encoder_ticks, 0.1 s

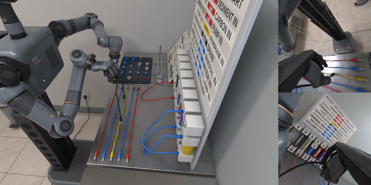R joints 33 12 -67 122 -40 -110 68, 461 27 257, 56 -12 -82, 80 -17 58, 0, tips 18 37 108, 24 52 110, 6 45 63, -14 43 56. L joints 39 79 -44 137 97 -72 -85, 419 163 149, 42 -1 -91, 72 62 33, 29, tips 17 -24 124, 26 -70 125, 6 -70 125, -15 -70 121. Torso joints 768. Base. Camera 664 -667 791, -10 74 -67, 99 11 -3
2422,2188,1291,3431,1588,797,2827,0,18,37,108,24,52,110,6,45,63,-14,43,56,2496,2949,1551,3611,3153,1231,1086,29,17,-24,124,26,-70,125,6,-70,125,-15,-70,121,768,0,0,2048

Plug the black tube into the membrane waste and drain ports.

2360,2204,1304,3445,1550,838,2817,0,19,50,101,23,39,101,6,45,64,-13,42,56,2501,2915,1524,3608,3113,1233,1109,29,17,-24,124,26,-70,125,6,-70,125,-15,-69,121,768,0,0,2048
